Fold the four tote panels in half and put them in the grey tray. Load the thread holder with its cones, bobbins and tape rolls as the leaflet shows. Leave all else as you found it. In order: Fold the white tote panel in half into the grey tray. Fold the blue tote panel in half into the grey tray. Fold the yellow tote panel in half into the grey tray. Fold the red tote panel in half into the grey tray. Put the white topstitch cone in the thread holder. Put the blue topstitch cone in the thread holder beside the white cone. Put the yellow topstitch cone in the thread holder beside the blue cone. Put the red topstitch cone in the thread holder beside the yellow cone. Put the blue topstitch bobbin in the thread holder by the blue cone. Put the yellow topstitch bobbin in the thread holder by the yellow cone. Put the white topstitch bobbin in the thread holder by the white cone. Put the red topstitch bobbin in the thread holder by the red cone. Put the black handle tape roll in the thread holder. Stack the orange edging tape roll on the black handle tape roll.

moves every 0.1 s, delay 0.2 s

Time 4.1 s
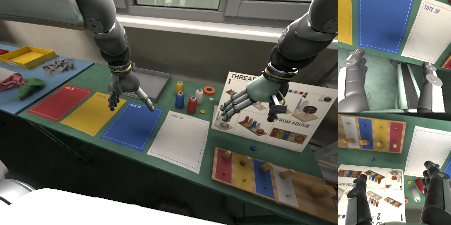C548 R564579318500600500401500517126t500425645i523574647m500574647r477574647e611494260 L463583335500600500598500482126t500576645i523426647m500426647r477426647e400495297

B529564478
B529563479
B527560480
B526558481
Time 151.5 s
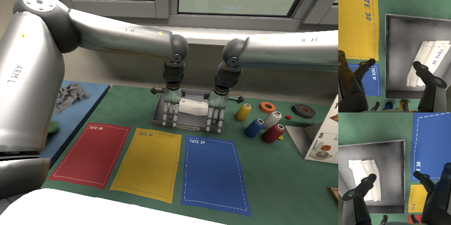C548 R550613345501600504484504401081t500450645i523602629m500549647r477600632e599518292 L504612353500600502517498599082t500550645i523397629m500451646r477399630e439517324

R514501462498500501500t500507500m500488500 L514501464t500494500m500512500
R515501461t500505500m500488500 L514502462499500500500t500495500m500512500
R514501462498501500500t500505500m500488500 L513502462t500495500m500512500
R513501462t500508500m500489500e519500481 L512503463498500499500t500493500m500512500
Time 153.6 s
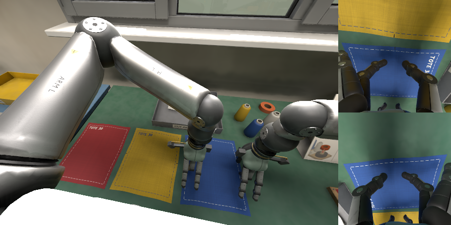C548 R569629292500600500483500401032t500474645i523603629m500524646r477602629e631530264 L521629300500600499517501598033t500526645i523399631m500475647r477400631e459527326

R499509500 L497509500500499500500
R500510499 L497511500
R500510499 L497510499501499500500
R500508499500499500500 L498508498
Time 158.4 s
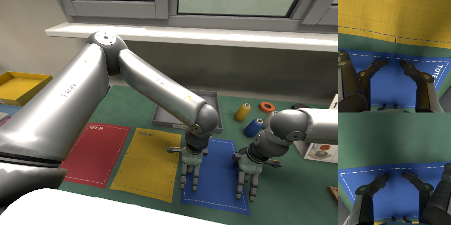C548 R570638293500600500485500401027t500480646i523603629m500525647r477602629e630534267 L520637300500600499515501599027t500520645i523399631m500476647r477400632e461533328

R499502498t500508499 Lt500493499m500502499
Rt500508499 L499502498t500493499
Rt500508499
R499501498t500507499 Lt500494500
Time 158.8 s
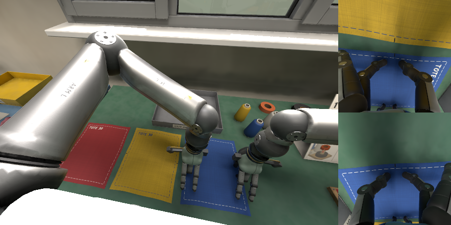C548 R570638293500600501485501401023t500484646i523603629m500525647r477602629e630534267 L520637300500600500514500599023t500517645i523400632m500476647r477400632e461533327

Rt500507499 Lt500494499m500499500
Rt500507499 Lt500494499
R499501498t500506500 Lt500493499
Rt500505500 Lt500493499
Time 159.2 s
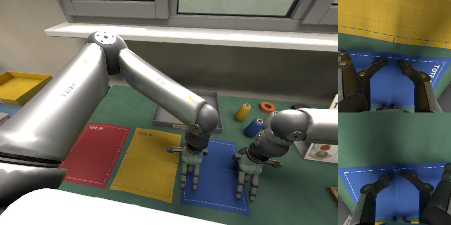C548 R570638292500600500485500401016t500490645i523603629m500524647r477602629e630534267 L520637301500600501514500599020t500514646i523400632m500477646r477400632e461533327

R499502499t500505500
Rt500505498i500499501m500493498 Lt500493499
R499502498t500513493i500495504m500479493r500495504 Lt500493499
Rt500520488i500494505m500467486r500494505
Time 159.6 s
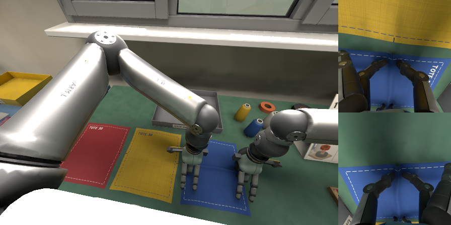C548 R570638293500600500485500401013t500494646i523603629m500525647r477602629e630534267 L520637301500600501514500599017t500511646i523400632m500476646r477400632e461533327

Rt500521487i500494505m500470485r500494505 Lt500493499
Ri500494505r500494505 Lt500496499m500501500
R499501498i500494505r500494505 Lt500490495i500499499m500514496r500499499
Ri500493505r500493505 Lt500482490i500502501m500526490r500502501
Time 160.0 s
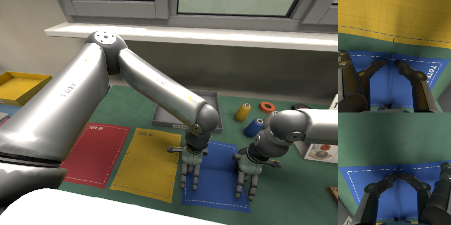C548 R570639292500600500485500401000t500499643i523597634m500515644r477597634e630535267 L520637301500600501514499599014t500508646i523400632m500476646r477400632e461533327

Ri500493504r500493504 Lt500476486i500505504m500533484r500505504
Ri500493504r500495504 Li500506505m500526487r500506505
R499502498i500493504r500494504 L499500499i500505503r500504503
Ri500493504r500493504 L499501499i500503502r500503502
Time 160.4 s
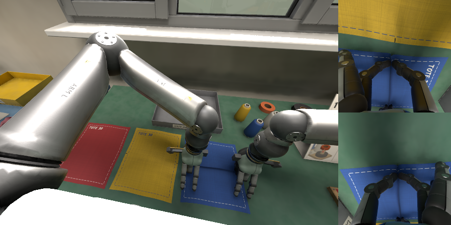C548 R570639292500600500485500401000t500499643i523589640m500515644r477588640e630535267 L520638300500600500514500599000t500502643i523406636m500485643r477406636e461533327

Ri500493504r500497502 L499502499i500503502r500503502
L499503499i500506503
Ri500497501r500499500 L499502499i500505503r500503502
Rr500501499
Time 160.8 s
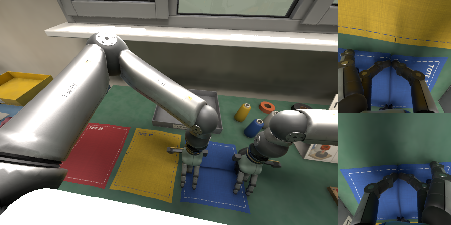C548 R570639293500600501485501401000t500499643i523581644m500515644r477584643e630535267 L520638300500600500514500599000t500501643i523410639m500485643r477410639e461533327

Ri500498500r500501499 Li500505502
Rr500498501 Li500504502
Li500504502
R499501498 Li500504502
hold
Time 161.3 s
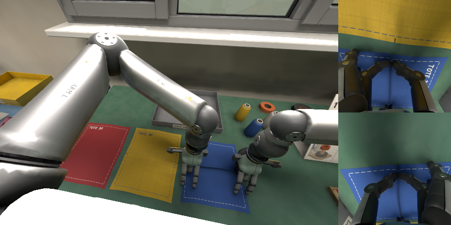C548 R570639293500600501485501401000t500499643i523578645m500515644r477583643e630535267 L520638300500600500514500599000t500501643i523418643m500485643r477412641e461533327

hold
R499502498r500499500 L499501499i500502501
hold
Rr500499500 L499502499i500501500
Rr500498501
hold
R499501498r500498501
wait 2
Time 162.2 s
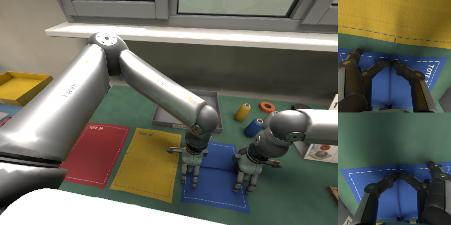C548 R570639293500600500485501401000t500499643i523577645m500515644r477578645e630535267 L520638300500600500514500599000t500501643i523423645m500485643r477412641e461533327

R499498498 L499498499
R499493498 L500494499500501500500
R499487499500501500500 L500488499
R498483499 L500483499500501499500
R498480500 L499480499
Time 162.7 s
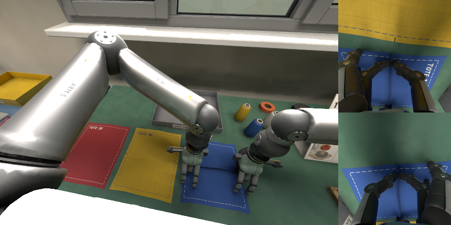C548 R570636292500600500484500401000t500499643i523577645m500515644r477578645e630533266 L520635300500600500515500599000t500501643i523422645m500485644r477412641e460532327

R498479500500501500500 L499479500500501500500
R497479499 L500479500
R497478500 L500478500500501500500
R497478501 L498478501
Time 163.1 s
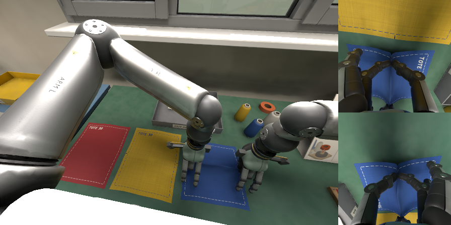C548 R569627292500600500483500401000t500499643i523578645m500515644r477578645e631529263 L520627300500600500517500599000t500501643i523422645m500485644r477412641e458526326

R495478502e496485498 L496478503
R494478503e494483500 L495478505e490484496
R494478505e493481499 L494478505e490478492
R494479506e491479499 L493480506e489475490
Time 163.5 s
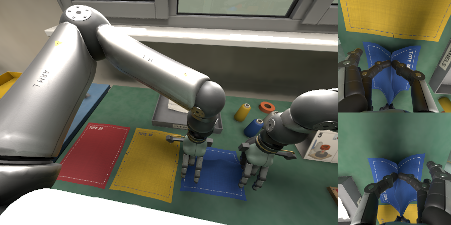C548 R568618293500600500483500401000t500499643i523578645m500515644r477578645e629523262 L519617302500600500517500599000t500501643i523422645m500485644r477412641e454520325

R493481506e491482500 L493481506e489481492
R492483506 L493483507e488488495
R492484508 L492485509e487492497
R492486510 L491486510
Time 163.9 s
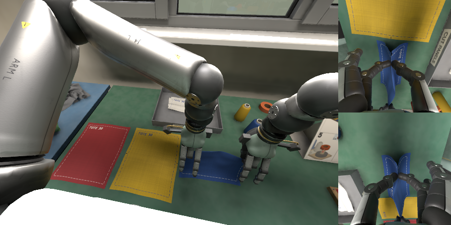C548 R565609296500600500483500401000t500499643i523578645m500515644r477578645e626515261 L517608305500600500517500599000t500501643i523422645m500485644r477412641e449511321

R491488511 L490487512
R489488513 L490488514
R489489515 L489490515
R489491516 L489491516
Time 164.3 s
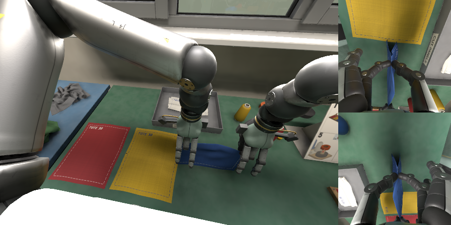C548 R562603301500600500483500401000t500499643i523578645m500515644r477578645e622511264 L513603310500600499517501599000t500501643i523422645m500485644r477412641e443508320

R490493515 L489493515
R492495512 L491495512501500500500
R494497508 L494497508
R496498504 L497498503
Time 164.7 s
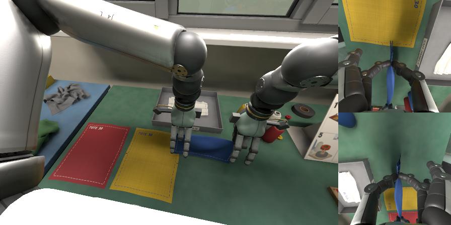C548 R558600308500600500483500401000t500499643i523578645m500515644r477578645e618509269 L509600317500600500517500599000t500501643i523422645m500485644r477412641e438507319

hold
hold
hold
hold
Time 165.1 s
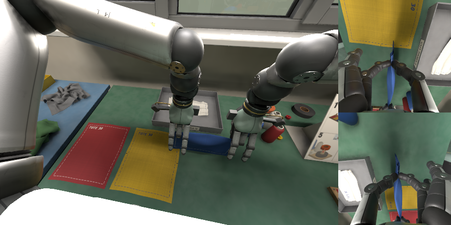C548 R557600309500600500483500401000t500499643i523578645m500515644r477578645e617508270 L508599318500600500517500599000t500501643i523422645m500485644r477412641e437507319

R496496504501500500500 L496497504501500500500
R493493509502500499500 L493494510503500500500
R489491515504500499500 L489491516504500499500e490485490
R486489520506500499500 L486489520505500499500e487481487
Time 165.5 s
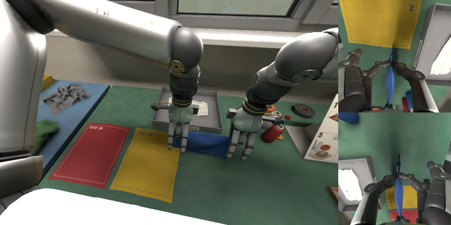C548 R555599312500600501483501401000t500499643i523578645m500515644r477578645e615507271 L507598320500600502517498598000t500501643i523422645m500485644r477412641e435506319

R486487523507501499500 L485487524507500499500m500527487e486488490
R486487527507501499500 L486487528508500499500e486494494
R488489529508500499500 L488490529507500499500e488497496
R490492529508500498500 L490492530507500499500e491498497
